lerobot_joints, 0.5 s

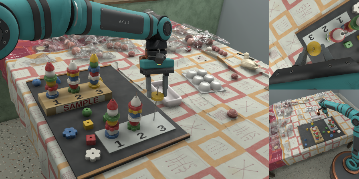R joints -26 14 92 -17 85 -56, 711 243 132, -3 -34 -94, -100 9 0, 47. Camera 337 -487 636, 31 80 -52, 94 -33 7
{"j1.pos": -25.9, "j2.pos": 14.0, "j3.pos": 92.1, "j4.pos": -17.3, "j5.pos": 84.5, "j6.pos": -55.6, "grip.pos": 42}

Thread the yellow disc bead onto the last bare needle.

{"j1.pos": -26.0, "j2.pos": 16.6, "j3.pos": 99.2, "j4.pos": -17.9, "j5.pos": 75.3, "j6.pos": -52.6, "grip.pos": 35}
